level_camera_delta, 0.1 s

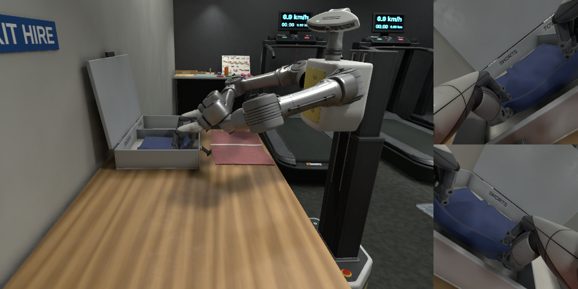R -150 437 1303, -21 98 -2, -98 -21 -5, 3, tips 16 37 134, 28 56 136, 5 58 137, -11 58 132. L -141 438 1114, -20 98 -1, 98 20 5, 4, tips 16 -38 134, 27 -57 136, 5 -58 136, -11 -56 132. Base. Camera 479, 1 34 94, 100 -2 0

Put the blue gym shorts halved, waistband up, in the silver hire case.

R500501500500500500533t497484500i498522500m502517499r500518499 L500500500500500500535t497516500i497478499m501477500r500480500 B500500500
